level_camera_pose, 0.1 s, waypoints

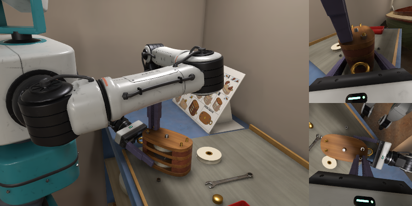R 3 419 812, 0 100 0, -85 0 53, 12. L 24 519 773, 76 31 -57, -60 0 -80, 98. Base. Camera 552, 0 38 93, 100 -1 0
R501605453500600500415500553012 L506630443576531443440500420098 B500500500

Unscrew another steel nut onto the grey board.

R501605453500600500401500516000 L506629443576531444441500420088
